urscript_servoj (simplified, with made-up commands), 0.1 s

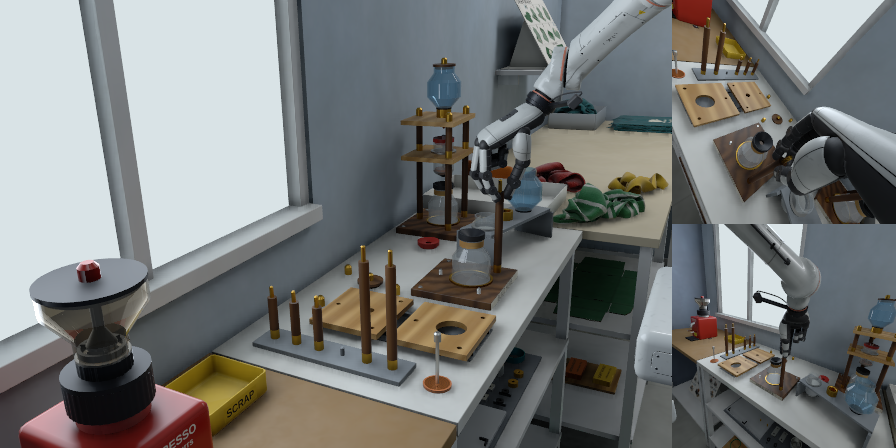R joints 42 11 112 28 62 -114, 513 -236 208, -1 0 -100, 88 47 -1, 5, tips 19 54 176, 35 80 178, 8 79 176, -14 57 87, -30 57 78. Torso joints 531. Base. Camera 121 1099 593, 50 -81 -31, -86 -51 -5
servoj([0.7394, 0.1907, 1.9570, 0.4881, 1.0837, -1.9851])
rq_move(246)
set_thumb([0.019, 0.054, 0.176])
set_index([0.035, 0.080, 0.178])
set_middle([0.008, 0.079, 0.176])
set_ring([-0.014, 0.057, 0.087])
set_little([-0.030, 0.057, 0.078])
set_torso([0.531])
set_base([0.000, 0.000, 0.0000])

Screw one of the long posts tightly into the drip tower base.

servoj([0.6969, 0.0621, 2.1149, 0.6131, 0.7610, -1.6128])
rq_move(254)
set_thumb([0.025, 0.078, 0.167])
set_index([0.032, 0.068, 0.173])
set_middle([0.008, 0.070, 0.172])
set_ring([-0.014, 0.058, 0.083])
set_little([-0.030, 0.058, 0.075])
